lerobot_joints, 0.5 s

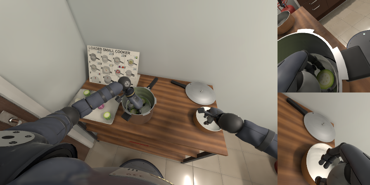R joints 48 64 -80 119 22 -67 85, 472 -285 131, 0 0 -100, 96 -26 0, 26, tips 15 27 125, 24 68 125, 7 67 126, -10 40 66, -21 39 59. L joints 32 29 -44 86 70 -86 -58, 439 141 69, -16 19 -97, 12 98 17, 26, tips 15 -19 124, 15 -75 125, 6 -45 63, -10 -43 56, -22 -42 51. Torso joints 823. Base. Camera 122 20 727, 58 16 -80, 26 -96 0
{"right_j1.pos": 47.9, "right_j2.pos": 63.9, "right_j3.pos": -79.8, "right_j4.pos": 118.8, "right_j5.pos": 22.0, "right_j6.pos": -67.5, "right_j7.pos": 85.4, "right_grip.pos": 27, "right_thumb_x.pos": 15.2, "right_thumb_y.pos": 26.8, "right_thumb_z.pos": 124.8, "right_index_x.pos": 23.6, "right_index_y.pos": 67.5, "right_index_z.pos": 125.5, "right_middle_x.pos": 6.5, "right_middle_y.pos": 67.2, "right_middle_z.pos": 125.6, "right_ring_x.pos": -9.9, "right_ring_y.pos": 40.0, "right_ring_z.pos": 65.8, "right_little_x.pos": -21.0, "right_little_y.pos": 38.7, "right_little_z.pos": 59.5, "left_j1.pos": 31.5, "left_j2.pos": 29.1, "left_j3.pos": -44.4, "left_j4.pos": 85.8, "left_j5.pos": 69.8, "left_j6.pos": -86.5, "left_j7.pos": -58.0, "left_grip.pos": 27, "left_thumb_x.pos": 14.9, "left_thumb_y.pos": -18.7, "left_thumb_z.pos": 124.3, "left_index_x.pos": 14.6, "left_index_y.pos": -74.8, "left_index_z.pos": 125.0, "left_middle_x.pos": 6.3, "left_middle_y.pos": -44.7, "left_middle_z.pos": 63.0, "left_ring_x.pos": -9.7, "left_ring_y.pos": -43.4, "left_ring_z.pos": 55.7, "left_little_x.pos": -21.9, "left_little_y.pos": -41.7, "left_little_z.pos": 51.0, "t1.pos": 823.3, "forward.pos": 0.0, "left.pos": 0.0, "turn_left.pos": 0.0}

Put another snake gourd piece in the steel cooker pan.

{"right_j1.pos": 47.9, "right_j2.pos": 63.9, "right_j3.pos": -79.8, "right_j4.pos": 118.8, "right_j5.pos": 22.0, "right_j6.pos": -67.4, "right_j7.pos": 85.4, "right_grip.pos": 27, "right_thumb_x.pos": 15.3, "right_thumb_y.pos": 26.6, "right_thumb_z.pos": 124.8, "right_index_x.pos": 23.6, "right_index_y.pos": 67.1, "right_index_z.pos": 125.4, "right_middle_x.pos": 6.5, "right_middle_y.pos": 67.2, "right_middle_z.pos": 125.6, "right_ring_x.pos": -9.9, "right_ring_y.pos": 40.3, "right_ring_z.pos": 65.3, "right_little_x.pos": -20.6, "right_little_y.pos": 38.6, "right_little_z.pos": 59.4, "left_j1.pos": 31.2, "left_j2.pos": 28.8, "left_j3.pos": -44.7, "left_j4.pos": 84.9, "left_j5.pos": 69.4, "left_j6.pos": -85.6, "left_j7.pos": -58.8, "left_grip.pos": 34, "left_thumb_x.pos": 14.8, "left_thumb_y.pos": -15.4, "left_thumb_z.pos": 124.5, "left_index_x.pos": 14.4, "left_index_y.pos": -78.1, "left_index_z.pos": 125.3, "left_middle_x.pos": 6.3, "left_middle_y.pos": -44.8, "left_middle_z.pos": 63.0, "left_ring_x.pos": -9.9, "left_ring_y.pos": -42.8, "left_ring_z.pos": 55.8, "left_little_x.pos": -21.4, "left_little_y.pos": -41.3, "left_little_z.pos": 51.4, "t1.pos": 823.4, "forward.pos": 0.0, "left.pos": 0.0, "turn_left.pos": 0.0}
